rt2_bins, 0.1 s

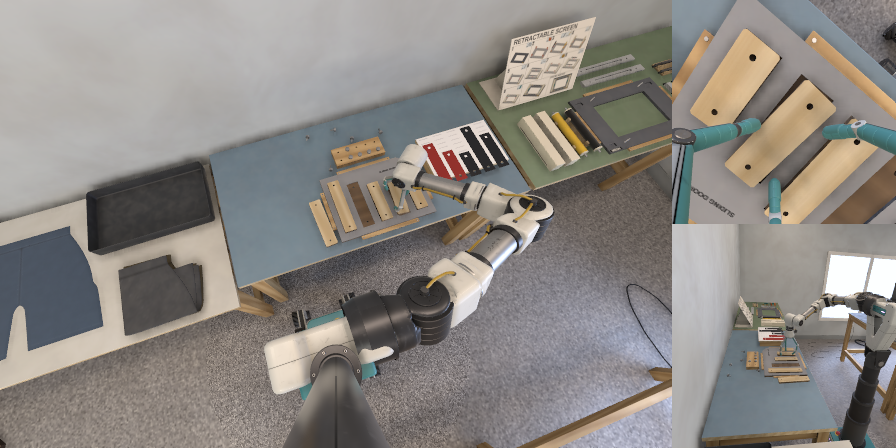R 469 -435 37, 1 -4 -100, -17 98 -4, 85, tips 0 -38 201, 35 35 191, -57 19 201. Base. Camera 29 -28 1138, 34 -10 -93, -30 -95 0

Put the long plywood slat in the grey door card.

0 128 144 131 128 128 126 129 128 125 128 129 126 129 129 130 128 128 128 128
